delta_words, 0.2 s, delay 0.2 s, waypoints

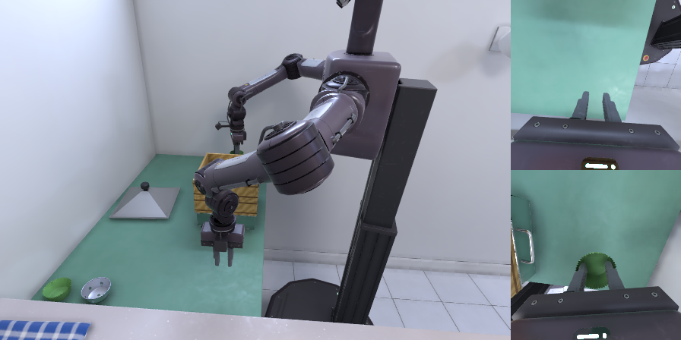R -73 589 1256, -1 100 1, -19 -1 98, 34. L -70 610 582, 0 100 0, 100 0 -6, 25. Base. Camera 715, 2 47 88, 100 -3 0

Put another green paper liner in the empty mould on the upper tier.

R right 7 up 67 near 76 tipaway 0 open 2 L near 1 tipaway 0 B500500500
